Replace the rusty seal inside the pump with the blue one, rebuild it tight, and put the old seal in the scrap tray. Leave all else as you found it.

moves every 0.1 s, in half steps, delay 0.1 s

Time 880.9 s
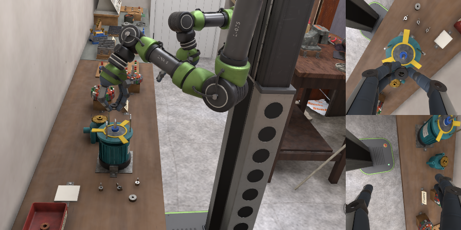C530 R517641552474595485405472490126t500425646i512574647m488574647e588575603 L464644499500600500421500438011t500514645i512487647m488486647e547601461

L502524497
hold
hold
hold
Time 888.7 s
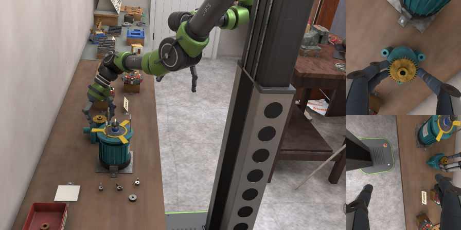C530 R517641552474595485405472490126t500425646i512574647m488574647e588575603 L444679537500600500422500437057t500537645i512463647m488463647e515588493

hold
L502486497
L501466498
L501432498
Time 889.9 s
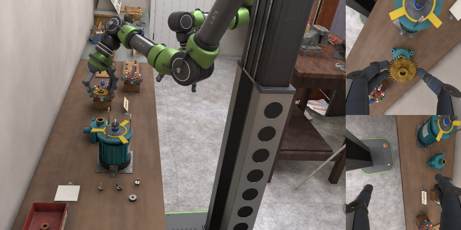C530 R517641552474595485405472490126t500425646i512574647m488574647e588575603 L447645530500600500422500437057t500537645i512463646m488463646e525595482

L557490396
L558498394
L556502397
L548514412
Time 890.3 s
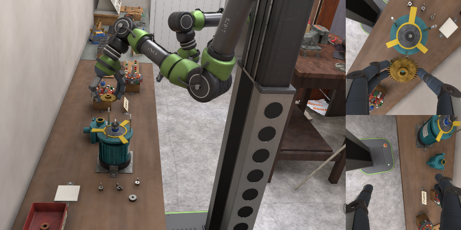C530 R517641552474595485405472490126t500425646i512574647m488574647e588575603 L458642511500600501422500437057t500537645i512463646m488463646e538600469

L539526432
L523534460
L510534483
L502524497
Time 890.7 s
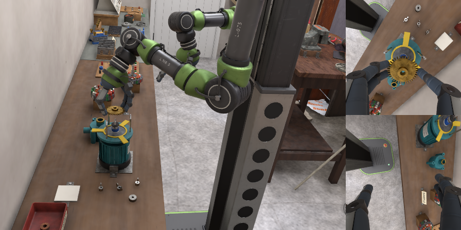C530 R517641552474595485405472490126t500425646i512574647m488574647e588575603 L465645498500600500422500437057t500537645i512463646m488463646e549601460

hold
hold
hold
L501498498
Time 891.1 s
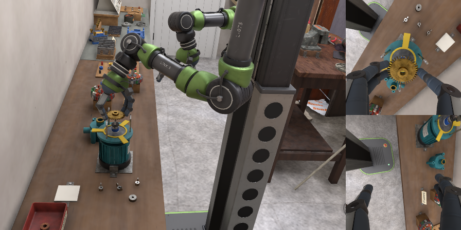C530 R517641552474595485405472490126t500425646i512574647m488574647e588575603 L465649498500600500422500437057t500537645i512463646m488463646e549601460

L501500498
L501508498
L500518500
L500524500
L498524499
L501520498
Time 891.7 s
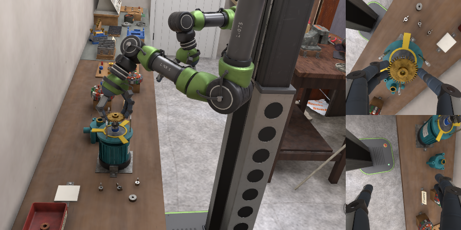C530 R517641552474595485405472490126t500425646i512574647m488574647e588575603 L465651498500600500422500437057t500537645i512463646m488463646e549601460

L501514498
L500510500
L500508500
hold
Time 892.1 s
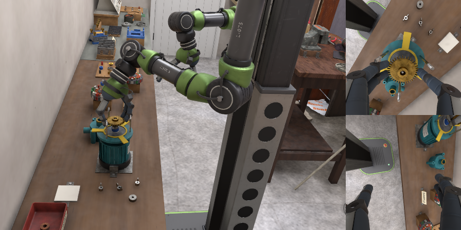C530 R517641552474595485405472490126t500425646i512574647m488574647e588575603 L465655498500600500422500437057t500537645i512463646m488463646e549601459

L501502498
hold
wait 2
L501502498
L501506498
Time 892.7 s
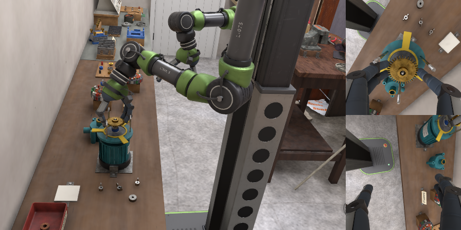C530 R517641552474595485405472490126t500425646i512574647m488574647e588575603 L465655498500600500422500437057t500537645i512463646m488463646e549601459

L501510498
L500510500
L500508500
hold
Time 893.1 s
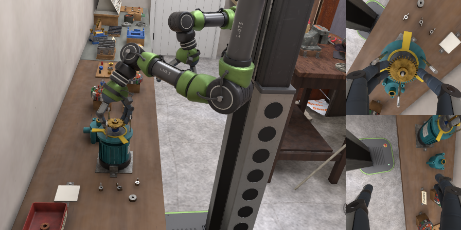C530 R517641552474595485405472490126t500425646i512574647m488574647e588575603 L465657498500600500422500437057t500537645i512463646m488463646e549601459

hold
Lt500487498i500511498m500511498
Lt500496500i500504500m500504500
Lt500501500i500499500m500499500
Lt500502500i500498500m500498500
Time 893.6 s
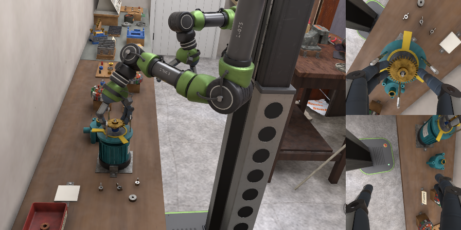C530 R517641552474595485405472490126t500425646i512574647m488574647e588575603 L465657498500600500422500437058t500537645i512463646m488463646e549601460

Lt500503500i500497500m500497500
Lt500503500i500496500m500496500
Lt500503500m500497500
Li500498500
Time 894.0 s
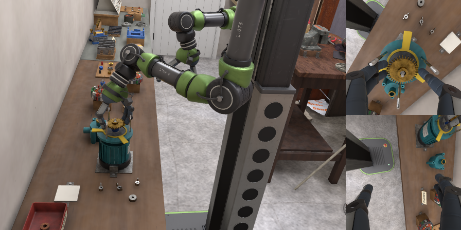C530 R517641552474595485405472490126t500425646i512574647m488574647e588575603 L465658498500600500422500437066t500542645i512459646m488459646e549601460

hold
L501498498
L501496498
L501482498
L501466498
L500456500
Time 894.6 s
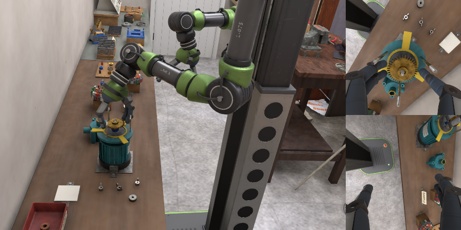C530 R517641552474595485405472490126t500425646i512574647m488574647e588575603 L465656498500600500422500437067t500542645i512458646m488458646e549601459

L500452500
L500452500
L501456498
L501470498
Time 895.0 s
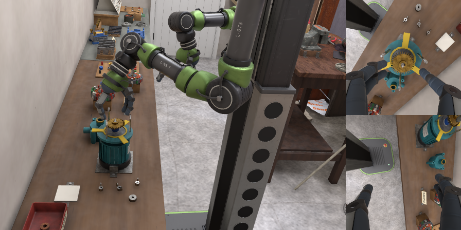C530 R517641552474595485405472490126t500425646i512574647m488574647e588575603 L465647498500600500422500437067t500542645i512458646m488458646e549601460

hold
L501496498
hold
hold
L513488472500506500500t500491500i500508500m500508500
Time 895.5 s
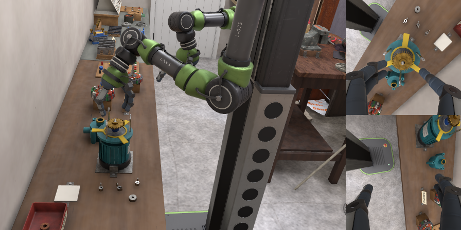C530 R517641552474595485405472490126t500425646i512574647m488574647e588575603 L465644498500600500422500437067t500542645i512458646m488458646e549601460

L526478443500510500500t500488500i500512500m500512500
L541480411500512500500t500488500i500512500m500512500
L550490396500512500500t500488500i500512500m500512500
L554498386500514500500t500498500i500501500m500501500
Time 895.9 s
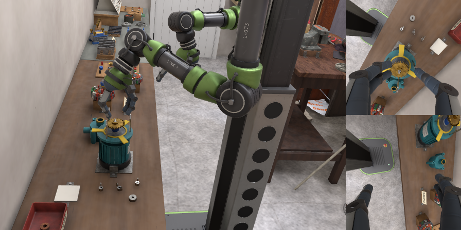C530 R517641552474595485405472490126t500425646i512574647m488574647e588575603 L468642490500600500419500441047t500532645i512468646m488468646e556601456

L555500385500514500500t500493499i500505499m500505499
L554506386500514500500t500499500i500501500m500501500
L551518391499514502500t500494499i500505499m500505499
L545544402499516502500t500499501i500502501m500502501
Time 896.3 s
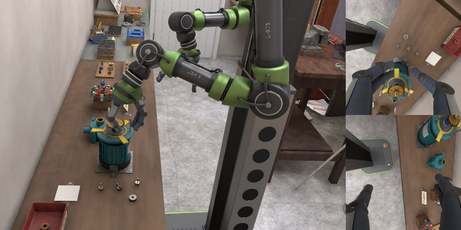C530 R517641551474595485405472490126t500425646i512574647m488574647e588575603 L479642466500600501414501449034t500525645i512474646m488474646e575597452

L538570419499516502500t500497500i500502500m500502500
L527596445497516500500t500491498i500507499m500507499
L515612469497516500500t500501500i500501500m500501500
L505622486500514500500
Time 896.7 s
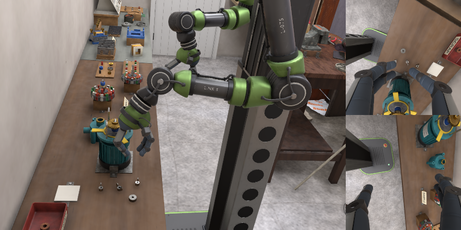C530 R517641552473595485405472490126t500425646i512574647m488574647e588575603 L486655453500600500409500458023t500519644i512479646m488479646e587593459

L502624494500514500500i500498501
L500624497500512500500
L500618500499512502500
L500594500
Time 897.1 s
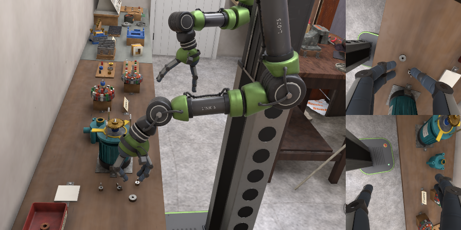C530 R517641552474595485405472490126t500425646i512574647m488574647e588575603 L486678451501600500406500466030t500524645i512477647m488477646e585594461

L502564501
L500532500500502500500
hold
hold
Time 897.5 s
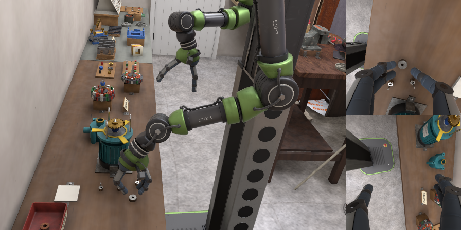C530 R517641552474595485405472490126t500425646i512574647m488574647e588575603 L486689452500600500405500469030t500524645i512477647m488477646e580595461

hold
L503520500
L503540500502498501500
L501544498
L498532499
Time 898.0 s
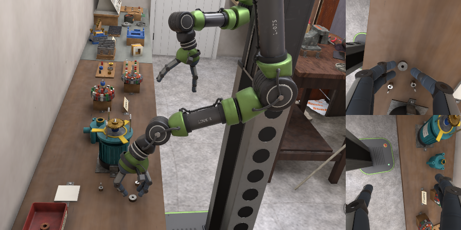C530 R517641552474595485405472490126t500425646i512574647m488574647e588575603 L487692452500600500405500469030t500524645i512477647m488477646e579596461

L500516500
L502508501
hold
hold
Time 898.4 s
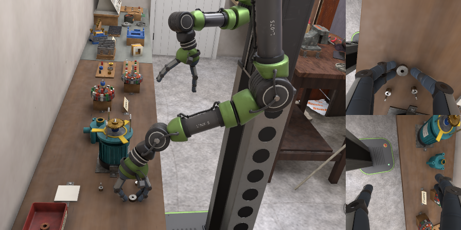C530 R517641552474595485405472490126t500425646i512574647m488574647e588575603 L486697451500600500405500468030t500524645i512477647m488477646e577597461

hold
Lt500497500i500504500m500504500
Lt500496500i500505500
Lm500504500
Lt500496500i500505500m500504500
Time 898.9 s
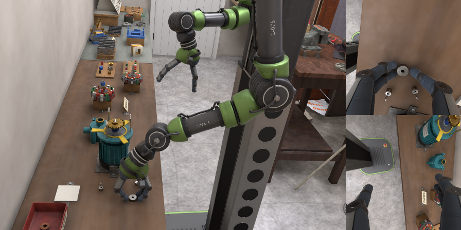C530 R517641552474595485405472490126t500425646i512574647m488574647e588575603 L487697452500600500405500468025t500521645i512479646m488480646e577597461

Lt500496500i500505500m500504500
Lt500496500m500504500
Lt500501500i500502500m500499500
Lt500496499i500503499m500503499
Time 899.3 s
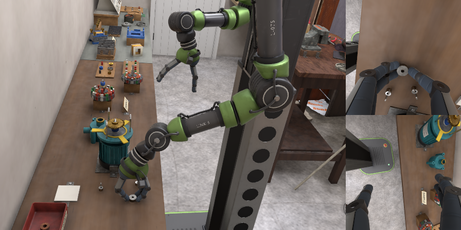C530 R517641552474595485405472490126t500425646i512574647m488574647e588575603 L486697452500600500405500468018t500518645i512483647m488483647e577597461

Lt500491497i500506498m500507498
Lt500487495i500509497m500510497
hold
Li500510497m500510497
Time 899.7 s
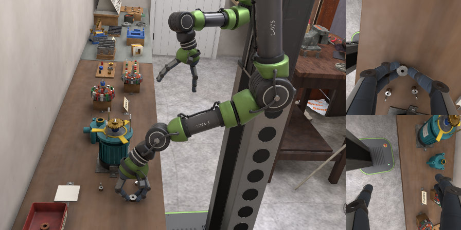C530 R517641552474595485405472490126t500425646i512574647m488574647e588575603 L487697452500600500405500468016t500517645i512484646m488483646e577597461

hold
hold
L498486499
L498466499
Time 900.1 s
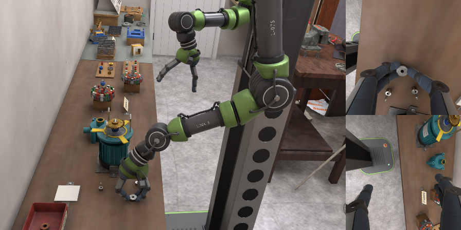C530 R517641552474595485405472490126t500425646i512574647m488574647e588575603 L487697452500600500405500468015t500516644i512485646m488484646e577597461

L498430499
L500402500
L500382500
L500378500
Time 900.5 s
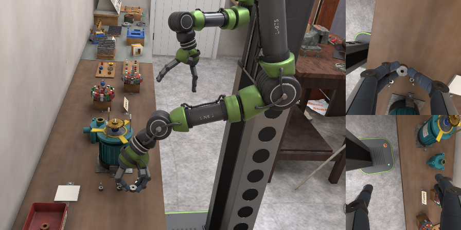C530 R517641552474595485405472490126t500425646i512574647m488574647e588575603 L486683451499600500405500468015t500516644i512485647m488483647e582595462

L500378500
L499378502
L495378507
L490382517
